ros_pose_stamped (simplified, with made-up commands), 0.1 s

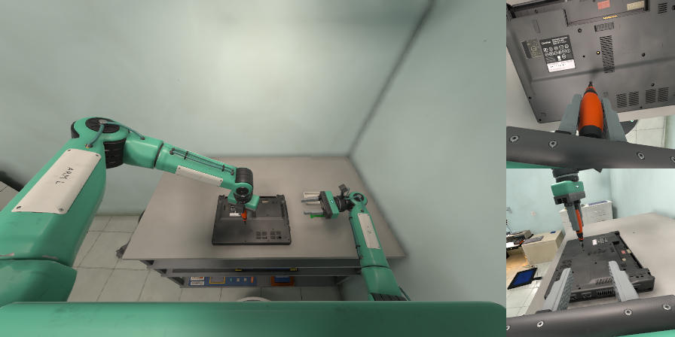R 526 -228 118, -1 99 -12, 100 1 0, 50. L 489 34 124, 0 0 -100, -33 -94 0, 26. Base. Head 0 46. Camera 136 -1 759, 69 0 -72, 0 -100 0
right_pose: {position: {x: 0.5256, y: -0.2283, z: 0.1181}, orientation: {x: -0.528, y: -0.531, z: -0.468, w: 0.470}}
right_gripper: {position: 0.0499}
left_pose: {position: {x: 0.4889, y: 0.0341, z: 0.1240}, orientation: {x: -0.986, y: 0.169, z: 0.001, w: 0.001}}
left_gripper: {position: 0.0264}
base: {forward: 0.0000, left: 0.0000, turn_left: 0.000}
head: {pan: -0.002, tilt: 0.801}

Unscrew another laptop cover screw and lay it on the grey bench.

right_pose: {position: {x: 0.5257, y: -0.2284, z: 0.1184}, orientation: {x: -0.528, y: -0.531, z: -0.468, w: 0.470}}
left_pose: {position: {x: 0.4887, y: 0.0337, z: 0.1241}, orientation: {x: -0.909, y: 0.416, z: 0.001, w: 0.001}}
left_gripper: {position: 0.0000}
base: {forward: -0.0001, left: -0.0001, turn_left: 0.000}
